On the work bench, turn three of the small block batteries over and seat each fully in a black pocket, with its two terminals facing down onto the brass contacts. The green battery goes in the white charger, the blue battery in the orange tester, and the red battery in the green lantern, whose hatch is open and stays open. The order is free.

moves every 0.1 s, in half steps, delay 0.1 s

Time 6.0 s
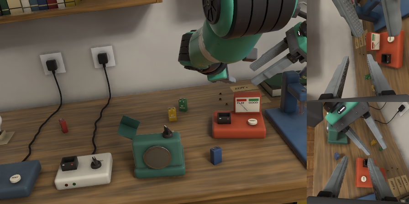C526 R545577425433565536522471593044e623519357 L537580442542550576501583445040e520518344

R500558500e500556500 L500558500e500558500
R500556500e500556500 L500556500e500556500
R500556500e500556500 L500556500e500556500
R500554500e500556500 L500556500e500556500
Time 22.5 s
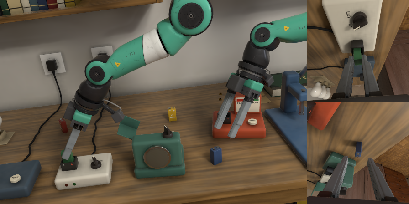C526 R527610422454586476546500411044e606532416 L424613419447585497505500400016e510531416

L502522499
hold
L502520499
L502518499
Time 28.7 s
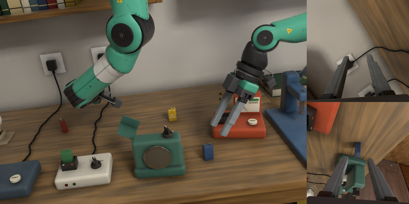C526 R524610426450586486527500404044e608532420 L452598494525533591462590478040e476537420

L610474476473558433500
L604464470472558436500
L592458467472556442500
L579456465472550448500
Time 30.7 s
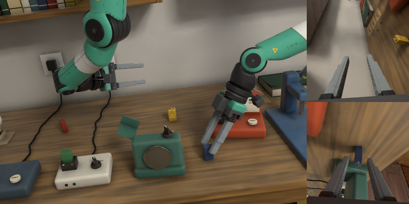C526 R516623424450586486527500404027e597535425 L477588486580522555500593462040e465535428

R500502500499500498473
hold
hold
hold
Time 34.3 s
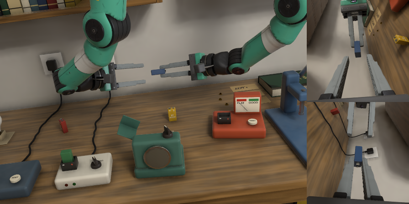C526 R491591493410517541500408538016e574537435 L477588486580522555500593462040e465535428

L530510526501506497500
L543512534501506497500
L544512532
L538510525
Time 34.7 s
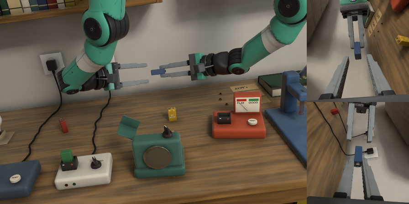C526 R491591493410517541500407538016e574537435 L482589490582521553500593463040e464535431

L529508518
L516506511
hold
hold
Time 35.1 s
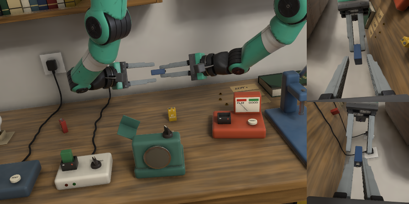C526 R491591493410517541500408538016e574537435 L486591493582521553500593463040e465535432

L501500502500500500460
hold
L503500501
hold
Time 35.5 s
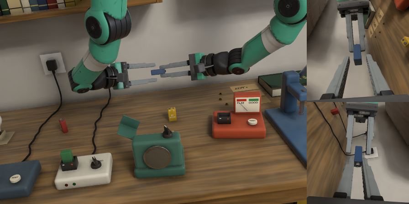C526 R491591493410517541500408538016e574537435 L486591493582521553500593463023e465535432

hold
hold
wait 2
R500500500500500500520
hold
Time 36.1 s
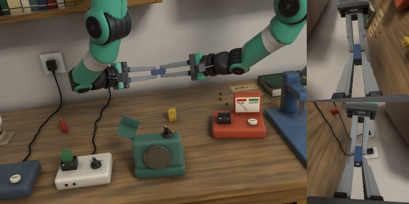C526 R491591493410517541500408538022e574537435 L486591493582521553500593463016e465535432

hold
hold
R508498497 L491500499
R518496492 L478498499
R534492495501508502500 L473502496504508507500
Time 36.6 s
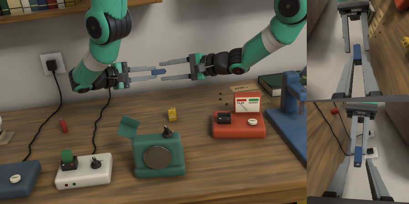C526 R492590493410517541500408538036e575537434 L485591493582521553500593463016e464534432

R547484509500518506500 L482506491513520519500
R553486531498532507500 L505514484523538532500
R551502551491544505500 L534520476535554547500
R547526558485550499504 L558526466544566555500
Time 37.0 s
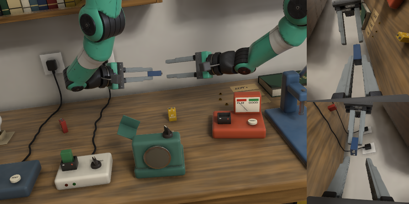C526 R498589495415515550506408538036e579537429 L484592491585526545486595471016e462533435

R547552558479550488500 L573530459549574557500
R544572549472544478500 L582530454553576556500
R537584540465536472500 L588530447554578554500
R529582537458524468500 L594530439556580549500
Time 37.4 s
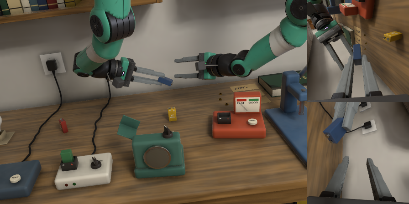C526 R505596504432526568512412545040e577537430 L495596485587546520452588508016e471536432

R522570541451514468500 L599530429556580542500
R529554549449510473500 L599526423555580539500
R541542554446506478500 L595520420556580534500
R547536545446500491500 L590510421556580530500
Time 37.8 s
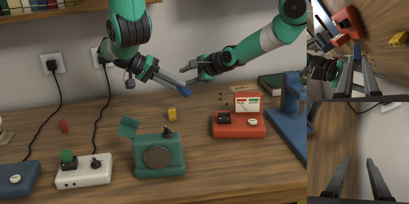C526 R510608512446556562502427568040e575537434 L513602473576565498448562559016e480537421

R535526528446492508500 L581502428557582525500
R521514512449490525500 L573494435558582523500
R509500503454492539500 L566486444559584520500
R507490502461496542500 L560482452558580516500
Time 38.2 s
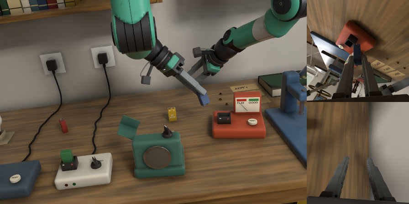C526 R515611515441567545503447584040e573536443 L523602463564576490471536589016e480537412

R505486503471500539500 L556484460554576511500
R505486503480502530500 L547494470547564508500
L537510479535548505500
L523518486522530503500
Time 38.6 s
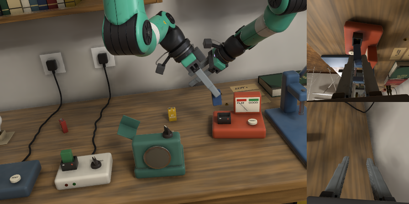C526 R516609516427560534512463592040e574534449 L533600457553584490511505599016e476537409

hold
hold
L502502499502502499500
hold
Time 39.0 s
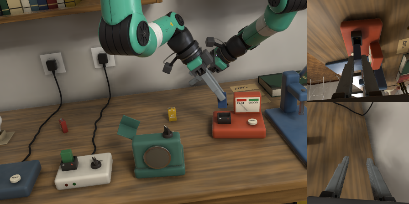C526 R516609516427559534513463592040e574534449 L534602456552585491518500598016e476537409

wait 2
L500502500
L502506499
L504510499
L504514499
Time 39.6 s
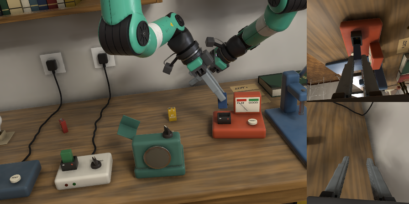C526 R516609516427559534513463592040e574534449 L534603456552585491518500598016e476537409

L504516499
L504516499
L502514499500502500500
L502514499
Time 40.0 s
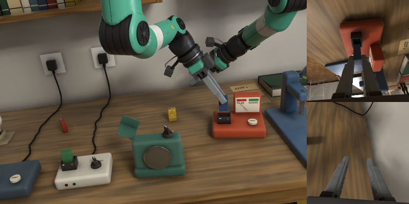C526 R516609516427559534513463592040e574534449 L535605456552585490518500598016e476537410

L501514502
L501516502
L500516500
L500516500
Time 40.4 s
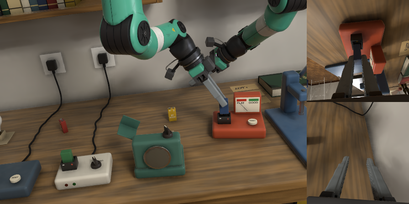C526 R516609516427559534513463592040e574534449 L535607456552585490519500598016e477537411

L500516500
L500516500
L500516500
L500514500
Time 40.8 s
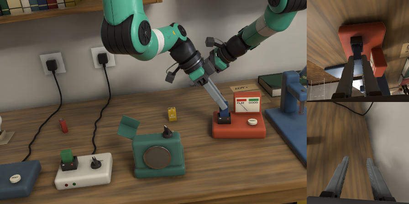C526 R516609516427559534513463592040e574534449 L535610456552585490519500598016e477537412

L500510500
L500506500
hold
hold
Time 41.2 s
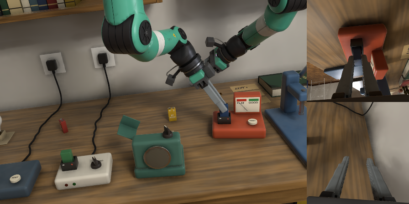C526 R516609516427559534513463592040e574534449 L535612456552585490519500598016e477537412

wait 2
L500506500
L500512500
L500516500
L500518500
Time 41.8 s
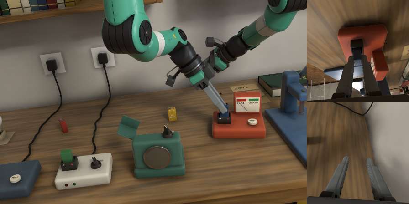C526 R516609516427559534513463592040e574534449 L535613456552585490519500598016e477537413

L500520500
hold
hold
R501500502 L497518499
